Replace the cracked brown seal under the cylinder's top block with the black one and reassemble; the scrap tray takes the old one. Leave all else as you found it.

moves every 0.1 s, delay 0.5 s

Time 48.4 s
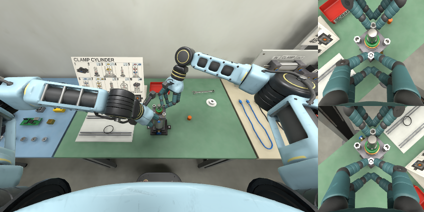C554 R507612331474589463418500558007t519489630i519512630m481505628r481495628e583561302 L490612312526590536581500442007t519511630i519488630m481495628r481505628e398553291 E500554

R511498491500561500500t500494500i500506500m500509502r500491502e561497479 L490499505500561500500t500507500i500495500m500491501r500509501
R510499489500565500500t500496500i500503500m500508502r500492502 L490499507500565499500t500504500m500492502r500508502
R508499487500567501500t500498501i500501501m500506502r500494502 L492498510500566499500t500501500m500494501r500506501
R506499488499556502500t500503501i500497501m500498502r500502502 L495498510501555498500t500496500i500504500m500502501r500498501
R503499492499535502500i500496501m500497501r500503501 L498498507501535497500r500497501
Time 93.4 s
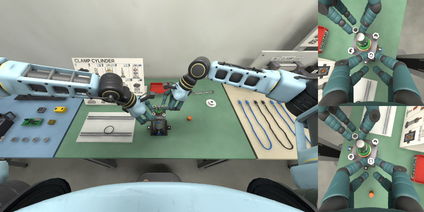C554 R509612328456589490479500598011t519487631i519514632m481512631r481488631e599558293 L488613315545589510521500402012t519515631i519486631m481487631r481512631e396537286 E500554

R498499507500459500500 L503500490500458501500e506498506
R495499509500443500500m500484491 L506499488500443500500
R492499509500436500500 L508499489500436499500
R490499507500434501500t500513494i500478489m500485492r500515492 L511499490501433499500
R489499505500437501500t500510496i500484492m500489494r500511494 L512499492501436499500t500489495i500517491m500513493r500487493e559497532
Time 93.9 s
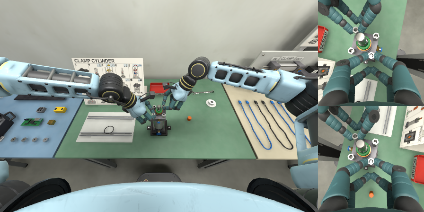C554 R509612328456589489477500597007t519488630i519512631m481505628r481494628e599558293 L488613314544589511523500403007t519512630i519489630m481495628r481505628e396537285 E500554

R492499502500455501500t500503499i500494498m500496498r500504498 L509499495502454499500t500496499i500506498m500505498r500495498
R496498500500479500500t500499500i500501500m500501500r500499500 L505499497502479499500t500501500i500499500m500499500r500501500
R503499497501513500500t500497500i500503500m500503500r500497500e514498497 L498499500501513500500t500503500i500497500m500497500r500503500
R508499495501539499500t500495500i500504500m500505500r500495500 L493500502500540500500t500505500i500495500m500495500r500505500
R510499492501557500500t500493500i500506500m500509501r500491501 L490500504500557500500
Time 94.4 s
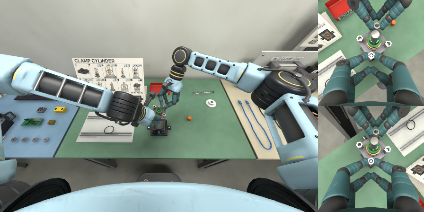C554 R507613331478589460413501550007t519489630i519512631m481505628r481494628e581560303 L490613311522590538587500450007t519512630i519489630m481494628r481505628e405536292 E500554

R510499490500564500500t500496500m500510502r500491502e564498475 L490500506500563500500t500502500i500497500m500495501r500506501
R509499488500566501500i500503500r500493502e561495471 L492499509500565499500i500497500m500494501r500507501
R508499488499563501500t500504501i500495500m500498502r500501502e552492471 L494498511500562498500t500497501i500504500m500500502r500500502
R505498490499546502500i500495500m500497501r500503501 L497497509500545498500i500504501m500501502r500499502
Rt500504500i500495500m500496500r500504500 L499498505501525498500t500497500
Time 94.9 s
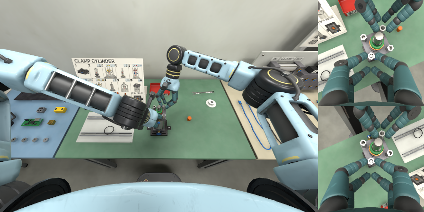C555 R507613331479589460412501547016t519484631i519516631m481509629r481490629e575560304 L490613311521589540588500452016t518517630i519485631m481490629r481509629e411535295 E500554

Rt500503500i500497500m500499500r500502500 Lt500495500i500504500m500502500r500498500
Rt500506498i500493497m500492497r500507497 Lt500496499i500506498m500505498r500494498
Rt500511495i500484493m500484493r500516493 L500499499500501500500t500491497i500515494m500514494r500486494
Rt500516492i500476488m500476488r500523488 Lt500486493i500523488m500521489r500478489
Ri500476488r500519490 Lt500485492i500524487m500519489r500481489
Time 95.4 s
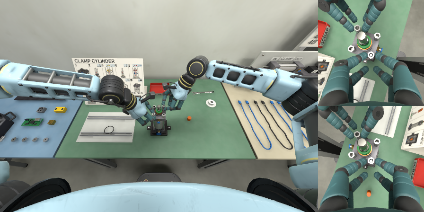C554 R510613328457590489475500597015t519484631i519516631m481514631r481485631e597558294 L488613314543589512526500403013t518515631i519486631m481487631r481513631e395538286 E500554

R500499499500497500500m500482490 L500499498500497500500t500484493m500518490r500482490
R499499502500482500500 L501499495500481500500
R497499506500463500500 L502499492500463500500i500524487m500519490r500482490
R495499508500449500500 L505499489500449500500
R493499508500443500500 L507499489500443500500
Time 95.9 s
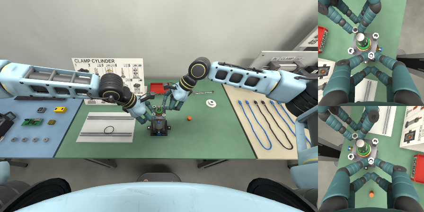C554 R510613328456589490479500598007t519489630i519512630m481505628r481494628e599558293 L488613314545589509521500402007t518512630i519489631m481494628r481505629e395539286 E500554

R491499507500441501500 L509499490501441499500t500485493i500523488m500517490r500482490
R491499505500444501500t500511495i500482491m500487493r500513493e442499521 L509499492501443499500t500489495i500517492m500513493r500487493e548495527
R493499502500461501500t500504499i500494498m500495498r500505498 L507499494501459499500t500496499i500506498m500504498r500495498
Rt500499500i500501500m500501500r500499500 L504499496501478499500t500501500i500499500m500499500r500501500
Rt500497500i500503500m500503500r500497500 Lt500503500i500497500m500497500r500503500
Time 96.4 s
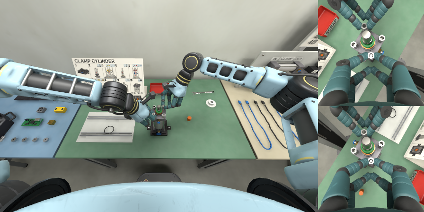C554 R509613330464589473442501581007t519489630i519512630m481505628r481494628e592559298 L489613313536590526558500418007t518512630i519489631m481495629r481505629e398536287 E500554

Rt500495500i500504500m500505500r500495500 Lt500505500i500495500m500496500r500505500
R500499499t500493500i500506500m500509501r500492501 L500499499t500507500i500494500m500491501r500509501
Rt500496501i500504500m500510502r500491502 Lt500504501m500490502r500509502
Rt500498501m500508502r500493502 Lr500508502
Rr500495501 Lm500495501r500505501
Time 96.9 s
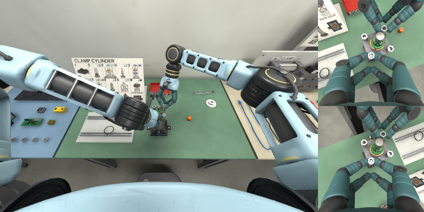C555 R506612331484589457406500535010t519487630i519514631m481506629r481493629e573560304 L491613311516589543594500466010t518514631i519487631m481493629r481507629e413533295 E500554

R504496501500506500500m500503501r500497501 L499500499500507500500
R511489504500518500500 L497500500500518500500
R523481513504528498500 L494499502497530503500m500499500r500501500
R537475525509535494500 L493498504491540507500
R539476528510530492500 L494496506488545511500
